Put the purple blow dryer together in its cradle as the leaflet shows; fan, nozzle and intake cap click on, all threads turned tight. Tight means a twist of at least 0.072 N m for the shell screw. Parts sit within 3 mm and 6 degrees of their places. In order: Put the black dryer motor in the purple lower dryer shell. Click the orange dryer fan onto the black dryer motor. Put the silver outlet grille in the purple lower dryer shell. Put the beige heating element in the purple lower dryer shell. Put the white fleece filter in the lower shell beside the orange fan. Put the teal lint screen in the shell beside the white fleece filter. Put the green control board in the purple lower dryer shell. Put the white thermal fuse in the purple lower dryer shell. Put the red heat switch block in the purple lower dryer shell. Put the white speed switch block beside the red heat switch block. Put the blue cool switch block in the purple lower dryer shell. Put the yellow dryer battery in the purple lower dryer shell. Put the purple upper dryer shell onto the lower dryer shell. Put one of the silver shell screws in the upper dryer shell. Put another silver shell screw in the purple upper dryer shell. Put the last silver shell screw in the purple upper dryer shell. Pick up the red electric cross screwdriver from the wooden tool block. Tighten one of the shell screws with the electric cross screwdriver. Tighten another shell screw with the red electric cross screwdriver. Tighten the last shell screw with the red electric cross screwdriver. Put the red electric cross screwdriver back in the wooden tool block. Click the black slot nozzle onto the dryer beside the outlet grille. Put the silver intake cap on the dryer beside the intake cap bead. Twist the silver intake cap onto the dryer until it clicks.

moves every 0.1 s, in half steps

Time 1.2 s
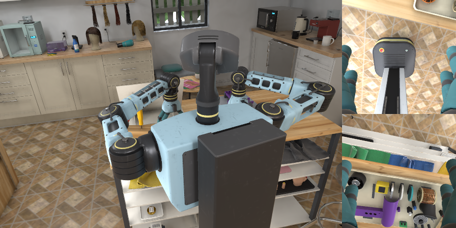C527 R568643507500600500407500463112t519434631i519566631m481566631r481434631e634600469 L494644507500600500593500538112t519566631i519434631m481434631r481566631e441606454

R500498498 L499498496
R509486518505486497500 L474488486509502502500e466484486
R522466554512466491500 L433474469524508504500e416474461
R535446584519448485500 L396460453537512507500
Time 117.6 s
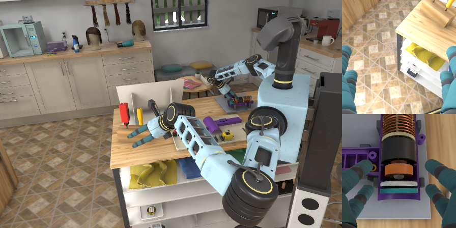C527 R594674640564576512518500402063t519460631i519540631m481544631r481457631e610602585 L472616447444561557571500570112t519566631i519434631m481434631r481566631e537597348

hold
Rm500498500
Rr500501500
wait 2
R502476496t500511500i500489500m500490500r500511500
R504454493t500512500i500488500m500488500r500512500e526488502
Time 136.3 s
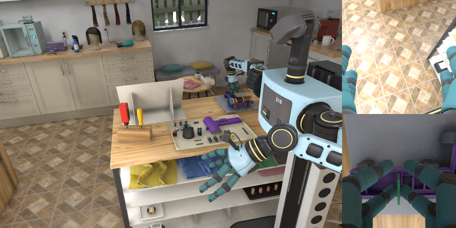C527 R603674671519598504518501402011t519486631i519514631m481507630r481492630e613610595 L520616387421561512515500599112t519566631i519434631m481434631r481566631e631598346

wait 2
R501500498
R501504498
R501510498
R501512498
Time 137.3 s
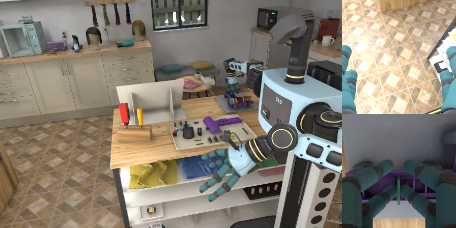C527 R603677670519598504518501402011t519486631i519514631m481507630r481492630e612611595 L520616387421561512515500599112t519566631i519434631m481434631r481566631e631598346

hold
hold
Rm500507500r500493500
Rm500508499r500492499
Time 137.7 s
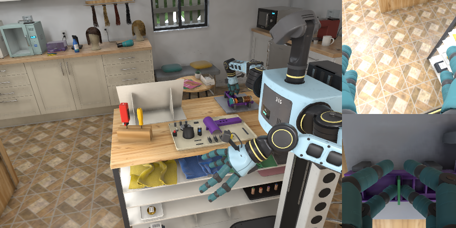C527 R603678670519598504518501402011t519486631i519514631m481509630r481491630e612612595 L520616387421561512515500599112t519566631i519434631m481434631r481566631e631598346

hold
Rm500506500r500494500
Rm500502501r500499501
Rm500500501r500501501
Rm500499501
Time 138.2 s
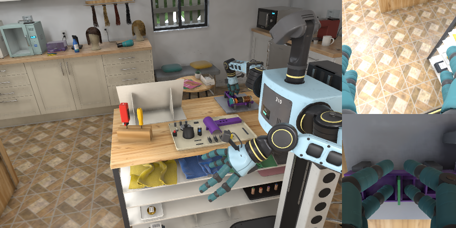C527 R603678670519598504518501402011t519486631i519514631m481515630r481485630e612612595 L520616387421561512515500599112t519566631i519434631m481434631r481566631e631598346

Rm500499501
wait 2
R501474498t500499500i500501500m500501500r500499500e506494500
R496452494500498500500e519486495
R470444467500486500500e548488489
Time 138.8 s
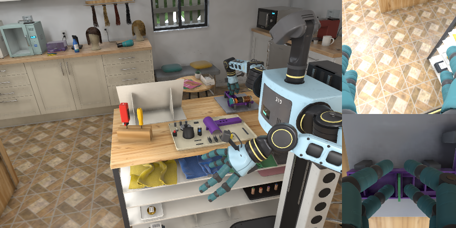C527 R603675670518598504518501402012t519485631i519514631m481515631r481485631e613611595 L520616387421561512515500599112t519566631i519434631m481434631r481566631e631598346

R439452433500474500500
R410466402500462500500
R396480383497456501500
R389488374497452501500e542500482
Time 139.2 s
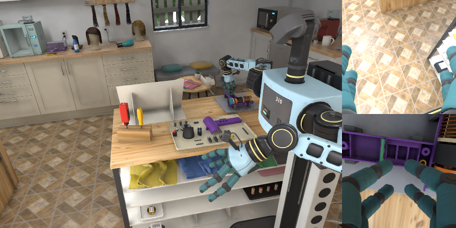C527 R591669658518598508535501406013t519485631i519514631m481515631r481485631e624609591 L521616387421561512515500599112t519566631i519434631m481434631r481566631e631597346

R384494370496450500500e527506485
R384496370496450500500e509508495
R382496369496450500500e492504503
R383496372495450502500e481500510
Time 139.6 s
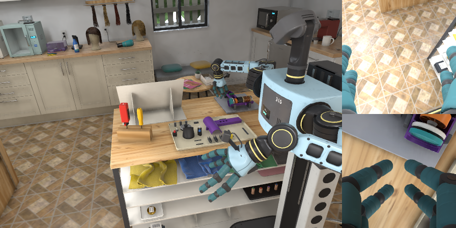C527 R572668638515598512559501419013t519485631i519514631m481515631r481485631e627610590 L520616387421561512515500599112t519566631i519434631m481434631r481566631e631597346

R383496372495450502500e465498516
R383496372496448500500e453496522
R383496372496448500500e438498525
R383496372496448500500e427496527
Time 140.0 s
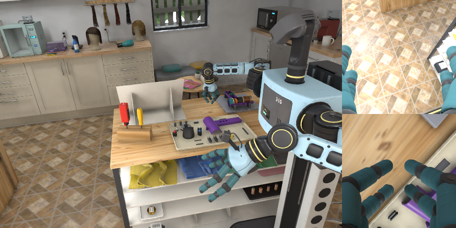C527 R553667618512598515579500439013t519485631i519514631m481515631r481485631e620609593 L520616386421561512515500599112t519566631i519434631m481434631r481566631e631597346

R383496372496450500500e416494527
R383496372496450500500e402488525
R383496372497450501500e389488520
R383496372497450501500
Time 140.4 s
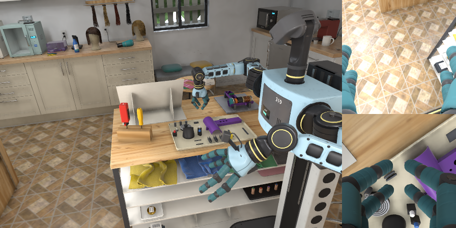C527 R534667599508598516593499463013t519485631i519514631m481515631r481485631e605608597 L520616386421561512515500599112t519566631i519434631m481434631r481566631e631598346

R383496372497450503500
R386494371495448502500
R385494372495448502500
R386494371497448501500
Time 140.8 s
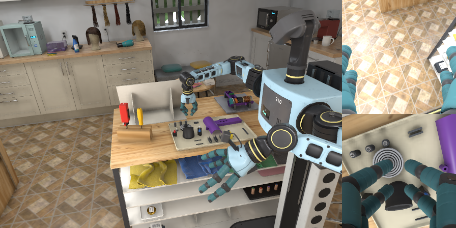C527 R515666579503599516599499490013t519485631i519514631m481515631r481485631e584604597 L520616386421561512515500599112t519566631i519434631m481434631r481566631e631597346

R383496372497450501500
R383496372497450501500
R383496372497450503500e368478430
R386496371497448503500e374478417
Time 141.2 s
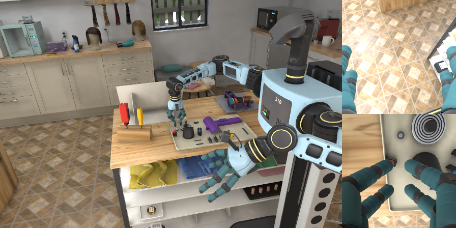C527 R495666559499599516598498517013t519485631i519514631m481515631r481485631e561600589 L520616386421561512515500599112t519566631i519434631m481434631r481566631e631597346

R386494371497448503500
R385494372497448503500
R385494372497450503500
R383494372497450503500
